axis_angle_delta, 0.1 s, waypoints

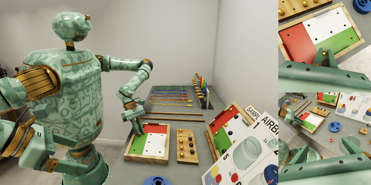R 291 -383 199, 53 52 -67, 70 -72 -1, 110. L 381 -22 43, 38 -32 -87, -65 -76 0, 16. Base. Camera 541 -675 474, -21 92 -32, 98 20 -7

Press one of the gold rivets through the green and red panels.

right position: 0.2 -0.1 -0.1; rotation: 0.46 0.89 -0.05 0.1
left rotation: 0.27 0.94 0.20 0.4; gripper: 0.0
base: 0.0 0.0 0.0
